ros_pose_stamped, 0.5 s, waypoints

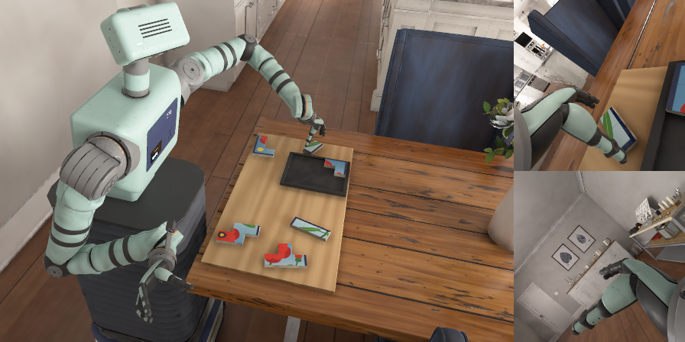R 299 -408 983, 83 -53 13, -54 -84 2, 81, tips 13 -10 103, 18 89 104, 3 90 105. L 480 484 822, 1 -1 -100, -47 -89 0, 81, tips 13 10 103, 18 -89 104, 3 -89 105. Base. Camera 572 -854 1733, -18 76 -63, 97 25 3
right_pose: {position: {x: 0.2986, y: -0.4082, z: 0.9831}, orientation: {x: 0.634, y: -0.180, z: 0.720, w: 0.218}}
right_gripper: {position: 0.0806}
right_thumb: {thumb_x: 0.0126, thumb_y: -0.0103, thumb_z: 0.1033}
right_index: {index_x: 0.0178, index_y: 0.0890, index_z: 0.1043}
right_middle: {middle_x: 0.0034, middle_y: 0.0896, middle_z: 0.1053}
left_pose: {position: {x: 0.4801, y: 0.4840, z: 0.8218}, orientation: {x: 0.971, y: -0.239, z: 0.004, w: 0.003}}
left_gripper: {position: 0.0806}
left_thumb: {thumb_x: 0.0129, thumb_y: 0.0103, thumb_z: 0.1033}
left_index: {index_x: 0.0176, index_y: -0.0891, index_z: 0.1040}
left_middle: {middle_x: 0.0030, middle_y: -0.0892, middle_z: 0.1050}
base: {forward: 0.0000, left: 0.0000, turn_left: 0.000}

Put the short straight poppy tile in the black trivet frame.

right_pose: {position: {x: 0.2985, y: -0.4082, z: 0.9832}, orientation: {x: 0.634, y: -0.180, z: 0.720, w: 0.217}}
left_pose: {position: {x: 0.4774, y: 0.4864, z: 0.7841}, orientation: {x: 0.974, y: -0.228, z: 0.000, w: 0.000}}
left_thumb: {thumb_x: 0.0120, thumb_y: 0.0102, thumb_z: 0.1032}
left_middle: {middle_x: 0.0030, middle_y: -0.0884, middle_z: 0.1058}
